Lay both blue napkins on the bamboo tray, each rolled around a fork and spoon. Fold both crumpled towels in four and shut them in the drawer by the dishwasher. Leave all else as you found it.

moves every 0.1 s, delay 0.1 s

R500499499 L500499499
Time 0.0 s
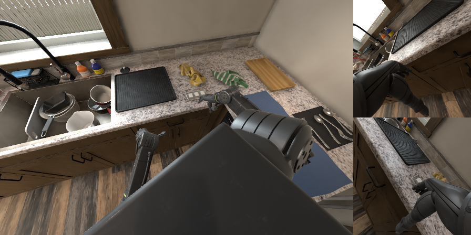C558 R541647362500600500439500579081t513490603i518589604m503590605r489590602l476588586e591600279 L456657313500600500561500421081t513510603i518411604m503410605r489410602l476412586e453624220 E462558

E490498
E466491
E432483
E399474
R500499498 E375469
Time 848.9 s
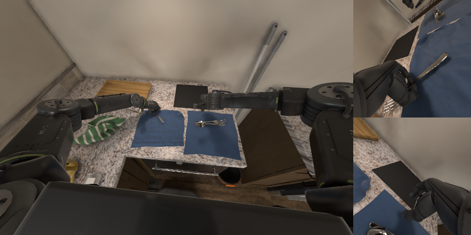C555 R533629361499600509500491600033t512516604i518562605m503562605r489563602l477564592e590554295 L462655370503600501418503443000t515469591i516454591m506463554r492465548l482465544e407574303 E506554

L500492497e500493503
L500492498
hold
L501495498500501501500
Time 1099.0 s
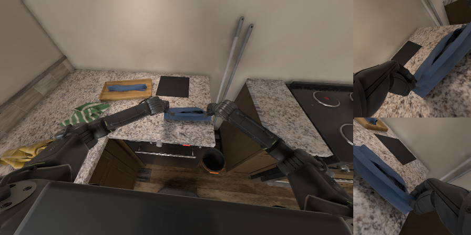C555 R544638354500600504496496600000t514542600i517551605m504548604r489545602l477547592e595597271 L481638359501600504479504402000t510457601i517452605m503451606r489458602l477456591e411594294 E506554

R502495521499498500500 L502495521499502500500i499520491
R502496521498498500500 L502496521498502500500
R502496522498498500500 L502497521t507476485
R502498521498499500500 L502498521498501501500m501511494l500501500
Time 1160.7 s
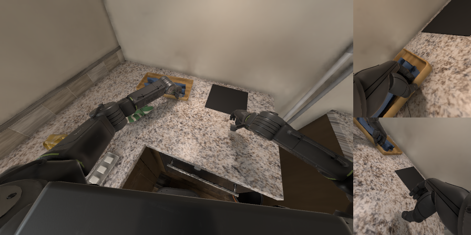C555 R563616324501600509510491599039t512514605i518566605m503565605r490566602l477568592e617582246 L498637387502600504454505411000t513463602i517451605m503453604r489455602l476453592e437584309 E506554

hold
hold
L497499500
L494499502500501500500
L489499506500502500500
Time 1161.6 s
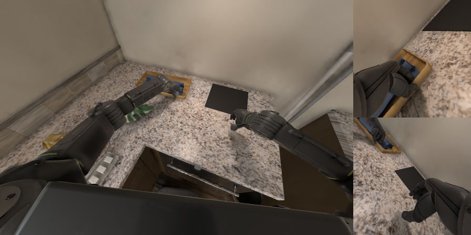C555 R563616324501600509510491599039t512514605i518566605m503565605r490566602l477568592e617582246 L494636391502600504451504413000t513463602i516451605m503453604r490455602l476453592e436583310 E506554

L484499510501504500500
L484499510500504500500
L485499509500504499500
L485499509500504500500t496476486r500502499
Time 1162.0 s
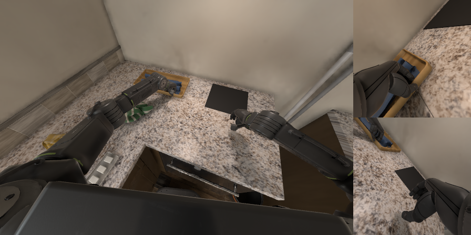C555 R563616324501600509510491599039t512514605i518566605m503565605r490566602l477568592e617582247 L489636394503600504447505416000t513463602i516451605m503453604r490455602l476453592e436582310 E506554

L485499509500504500500
L485499508500503500500
L487499507500503500500
L489499505
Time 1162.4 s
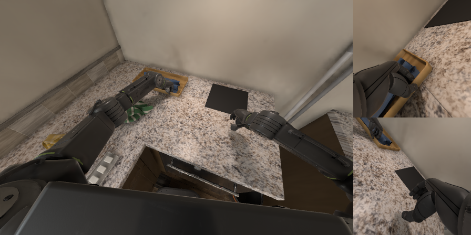C555 R563616324501600509510491599039t512514605i518566605m503565605r490566602l477568592e617582246 L485636398503600504443505418000t513463602i516451605m503453604r489455602l476453592e438581311 E506554

L492499504500502500500
hold
hold
hold
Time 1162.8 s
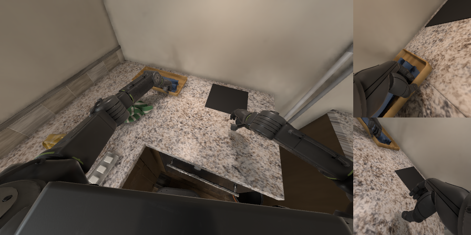C555 R563616324501600509510491599039t512514605i518566605m503565605r490566602l477568592e617582247 L482636399503600504441505419000t513463602i516451605m503453604r489455602l476453592e439580312 E506554

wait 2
Lt496479489i500518492r500502500
Lt496486494i500513495m501505498r500501500
Lt498495498i499504498m500502499
Lt500499499i497500499m500499500r500499500
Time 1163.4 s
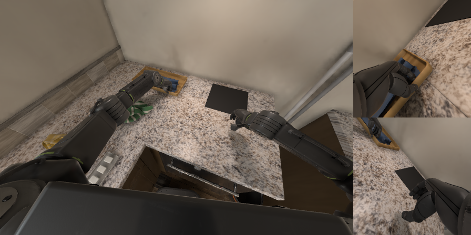C555 R563616324501600509510491599039t512514605i518566605m503565605r490566602l477568592e617582247 L482636400503600504442505419000t513464603i519451605m503453604r489455602l476453592e440579312 E506554

Lt501500499i499499500m500499500l500499500
L498500498501500500500t500499499
Lt500500499i499500500m500499500r500499500l500498500
Lt500503500i499496500m499496500r500495500l500495500
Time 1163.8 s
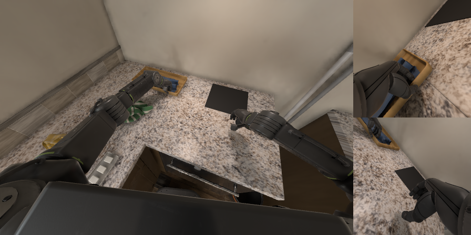C555 R563616324501600509510491599039t512514605i518566605m503565605r490566602l477568592e617582246 L482636399503600504441505419003t513466602i517449605m503452604r489454602l476453592e440580312 E506554

L499499498t499511501i500492500m500491500r501493499l500491500
Lt499512502i501492500m500493501r500493499l500492500
Lt500509502i501497500m501496501r500493500l500493500
Lt500505501i501500500m501498501r500493501l500495500
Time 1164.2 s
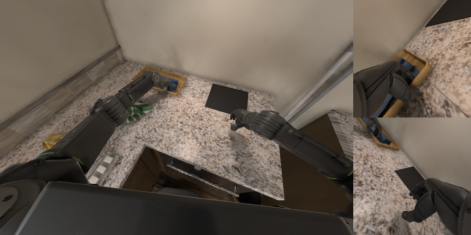C555 R563616324501600509510491599039t512514605i518566605m503565605r490566602l477568592e617582246 L482636399503600505442505419020t512475604i517442605m503444605r490447602l476444592e439580311 E506554

L499497498
L499495498t500502500i501499500m500498500r500497500l501497500
L499489497501499500500t500502500
L499483497502498499500i500499500
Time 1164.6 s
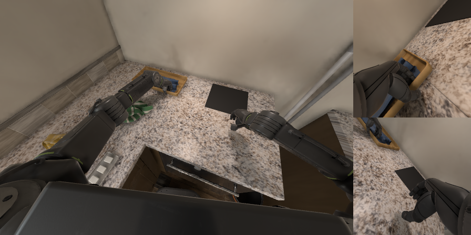C555 R563616324501600509510491599039t512514605i518566605m503565605r490566602l477568592e617582246 L482636399503600505442506419024t513479604i518442605m503442605r490441602l477440592e439580311 E506554

L498481496502498499500
L498483497502498499500
L498489497501499499500
L499494498
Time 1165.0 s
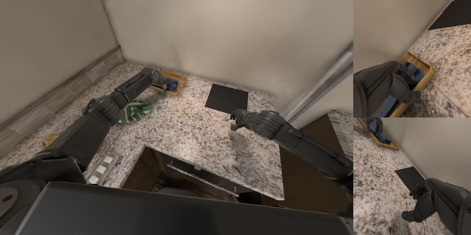C555 R563616324501600509510491599039t512514605i518566605m503565605r490566602l477568592e617582246 L482630399504600507444508418026t512480604i517441605m503442605r489441602l477439592e434579311 E506554

hold
hold
L494491496501497499500t500501500m500499500r500499500
L487481492502493498500t500502500i500498500m500498500r500498500l500498500
L477467487504488498500
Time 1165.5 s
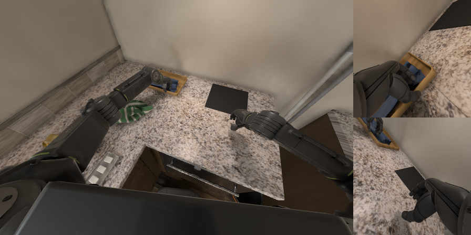C555 R563616324501600509510491599039t512514605i518566605m503565605r490566602l477568592e617582246 L482629399504600507444508417026t512480604i517441605m503441605r489441602l477439592e432579311 E506554

L469459483504484497500t500502500m500498500r500498500e451493488
L463458480504482497500e450491486
L460462478502482497500t500502500i500499500l500499500
L457468477501482498500m500499500r500499500
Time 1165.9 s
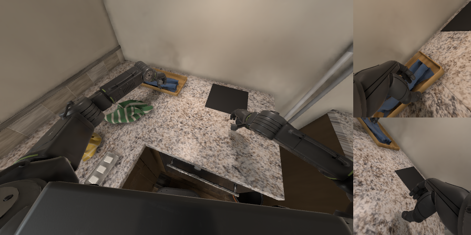C555 R563616324501600509510491599039t512514605i518566605m503565605r490566602l477568592e617582246 L473617394505599513458514410030t512482604i517439605m503439605r489439602l477437592e417577307 E506554

L455472477500482499500i500499500m500499500r500499500l500498500
L453475476500481500500m500499500
L452476475499482500500t500501500i500499500m500499500r500499500
L449478474499482500500
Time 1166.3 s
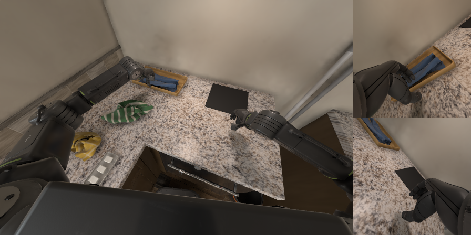C555 R563616325501600509510491599039t512514605i518566605m503565605r490566602l477568592e617582247 L459607387504599515478516404033t512483604i517438605m503438605r489438602l477436592e403575300 E506554

L447480474499482500500i500499500m500499500r500499500
L445483473499482500500
L444486472499483500500
L446489473499484500500e470484470
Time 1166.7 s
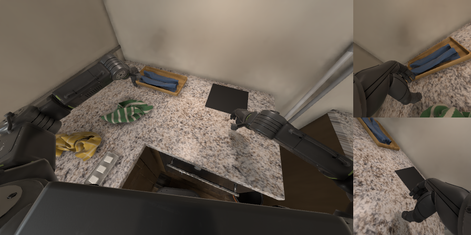C555 R563616325501600509510491599039t512514605i518566605m503565605r490566602l477568592e617582247 L442600379501599516499516401034t512484604i518437605m503437605r489437602l477435592e391572292 E506554

L451493475499486501500
L460495480499489501500
L470498484499492501500
R500500499 L482499490
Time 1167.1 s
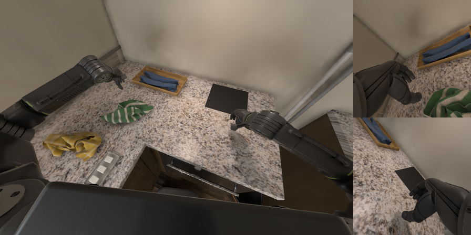C555 R563616325501600509510491599039t512514605i518566605m503565605r490566602l477568592e618582247 L425597371498599515515515402034t512484604i518437605m503437605r489437602l477435592e382567282 E506554

L491499495500497500500
hold
hold
hold
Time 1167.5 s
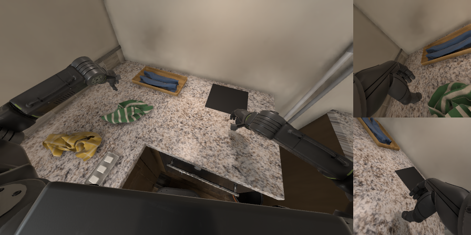C555 R563616325501600509510491599039t512514605i518566605m503565605r490566602l477568592e617582247 L420597369498599515520515403034t512484604i518437605m503437605r489437602l477435592e380566279 E506554

hold
hold
L501500499
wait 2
L503501493502502501500
L506502486505503502500t501499500r500501500
L510506478510506502500t501500500i500501500m500501500
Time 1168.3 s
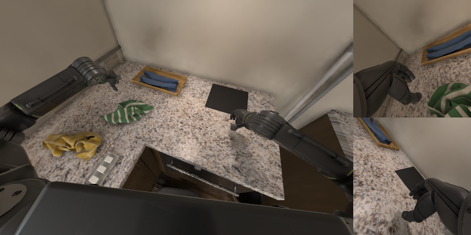C555 R563616325501600509510491599039t512514605i518566605m503565605r490566602l477568592e617582247 L421597369498599515519516403034t512484604i518437605m503437605r489437602l477435592e380566279 E506554

L513509472513508502500i500499500m501500500l500501500
L515515469515510502500t500495500i500502500m500501500
L517519469515511502500t500499500i500501500m500501500
L517523472514511501500t500495500i500503500
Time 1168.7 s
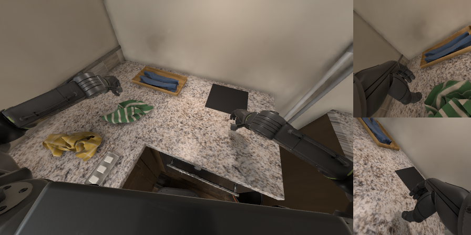C555 R563616325501600509510491599039t512514605i518566605m503565605r490566602l477568592e617582247 L424600361496596528511529405033t513483604i518437605m504437605r489437602l477436592e376565271 E506554

L518527474513512500500t500502500i500500501
L518529476513512500500i500499500
L518531478513512499500i500499500
L518534480513513499500
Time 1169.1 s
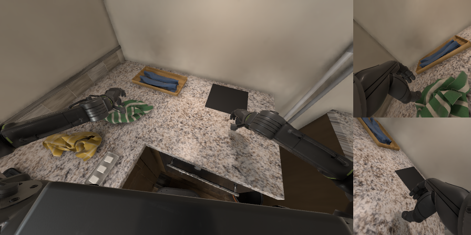C555 R563616325501600509510491599039t512514605i518566605m503565605r490566602l477568592e617582247 L430608353500590544499544410031t513482604i517438606m503438605r489438602l477436592e373565264 E506554

L518537483512513498500
L517539485511513498500
L516539488510511498500
L513534490508509499500e506521499
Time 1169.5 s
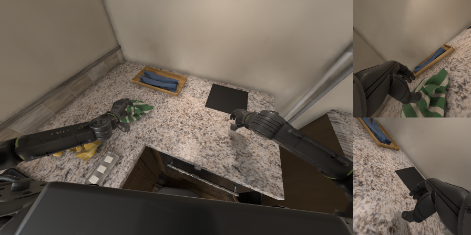C555 R563616325501600509510491599039t512514605i518566605m503565605r490566602l477568592e617582247 L436620348508583556487556418032t513483604i518438605m503438605r489438602l477436592e373570262 E506554

L510527493506507499500
L506516496
L502507498
hold
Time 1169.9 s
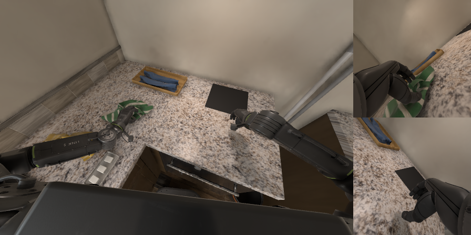C555 R563616325501600509510491599039t512514605i518566605m503565605r490566602l477568592e617582247 L440630346515578561481563424032t513483604i518438605m503438605r489438602l477436592e375576261 E506554

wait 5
L500499500
hold
hold
L501499502
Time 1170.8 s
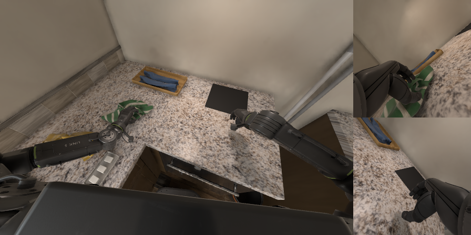C555 R563616325501600509510491599039t512514605i518566605m503565605r490566602l477568592e617582247 L440630346515578561480563425032t513483604i518438605m503438605r489438602l477436592e375577261 E506554

L502499505
L503500511500501499500
L504500514
L503500516
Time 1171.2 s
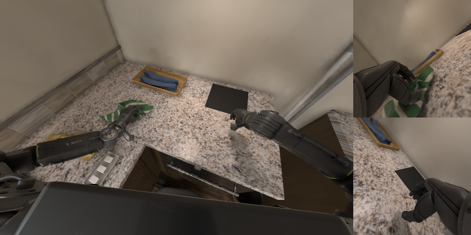C555 R563616325501600509510491599039t512514605i518566605m503565605r490566602l477568592e617582247 L441631348516578561480563425032t513483604i518438605m503438605r489438602l477436592e376578262 E506554

L503500514
L502500511
L502499508
hold
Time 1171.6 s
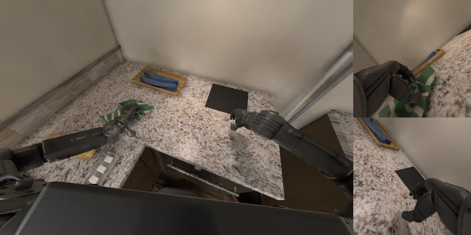C555 R563616325501600509510491599039t512514605i518566605m503565605r490566602l477568592e617582247 L442631353516578561480563425032t513483604i518438605m503438605r489438602l477436592e378580264 E506554

L501499502
hold
hold
hold
Lr500502500l500502500
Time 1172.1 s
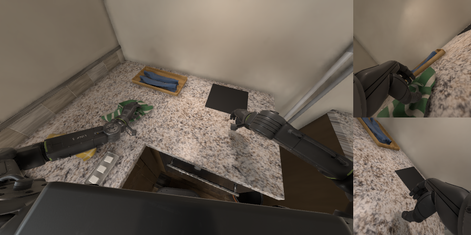C555 R563616325501600509510491599039t512514605i518566605m503565605r490566602l477568592e617582247 L442631354516578561480563425032t513483604i518438605m503438605r489438602l477436592e378581265 E506554

Lt500494500i500503500m500501500r500506500l500506500
Lt500498500i500502500m500502500r500502500l500501500
Lt500495500i500503500r500504500l500504500
L500500498t501484496i500509498m500506499r500504500l500504500
Lt500498500i500502500m500501500r500502500l500502500
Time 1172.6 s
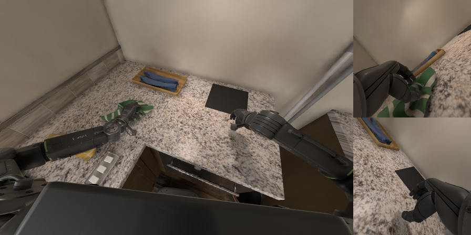C555 R563616325501600509510491599039t512514605i518566605m503565605r490566602l477568592e617582247 L442631354516578561480563425026t513479604i517441605m503440605r489442602l477440592e378581265 E506554

Lt501490498i500506499m500503500r500504500l500504500
Lt499507502i500498501r500499500l500499500
Lt500498500i500501500r500503500l500503500
Lt499505501m500501500r501500500l500500499
Lt500496499i500502500m500501500r500504500l500504500
Lt501486495i500508498m500504499l500503500
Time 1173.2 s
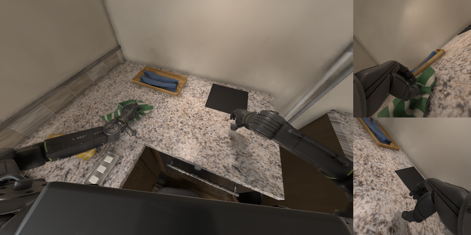C555 R563616325501600509510491599039t512514605i518566605m503565605r490566602l477568592e617582247 L442631354516578561480563425016t513473604i518445605m503444605r490446602l477444592e378581265 E506554

Lt500500501i500502501m500504501r500501500l500501500
Lt501493498i500504499m500503499r500502500l500502500
Lt502485494i500509497m500505498r500503500l500503500
Lt502481492i499511496m500506498r500505500l500504500
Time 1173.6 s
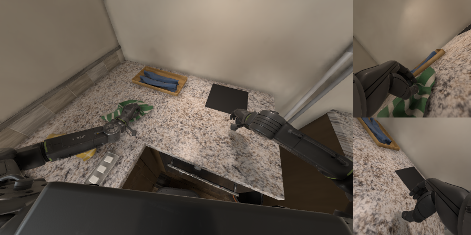C555 R563616325501600509510491599039t512514605i518566605m503565605r490566602l477568592e617582247 L442631354516578561480563425007t513468603i518449605m503448605r490448602l477447592e378581265 E506554

hold
L499500498t502486493i499510496m500504499l500502500
Lt503483491i500513495m500505498r500502500l500502500
Lt503481489i500514494l500502500
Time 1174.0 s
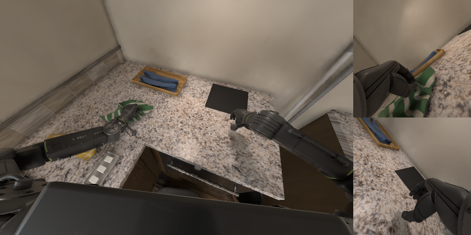C555 R563616325501600509510491599039t512514605i518566605m503565605r490566602l477568592e617582247 L442631354516578561480563425000t513460601i517452604m503452604r490453602l477451592e378581265 E506554

Lt503482490m501505498r500502500l500502500
Lt503481489i499515494m501506498r500502500l500502500
L500499499501499500500t503479487i498516493
Li497517493m500507497
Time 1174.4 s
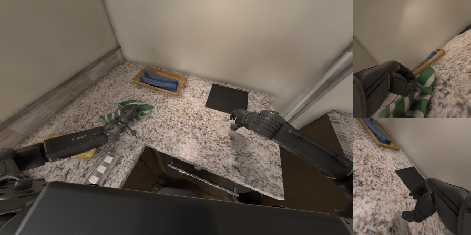C555 R563616325501600509510491599039t512514605i518566605m503565605r490566602l477568592e617582247 L442631354516578561480563425000t515458600i521453604m504453604r490455602l476453592e378581265 E506554

Lt502479486i494515493m500507497r500502500l500502500
L500499499500500500500t501478486m500507497
Li495516493
hold
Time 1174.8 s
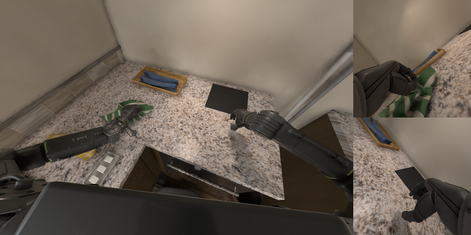C555 R563616325501600509510491599039t512514605i518566605m503565605r490566602l477568592e617582247 L442631354516577561481563425000t515457600i522454604m503455604r490457602l476455592e378581265 E506554

L500500499i496517492m501507497r500501500l501501500
Lt504478486i499519491
hold
hold
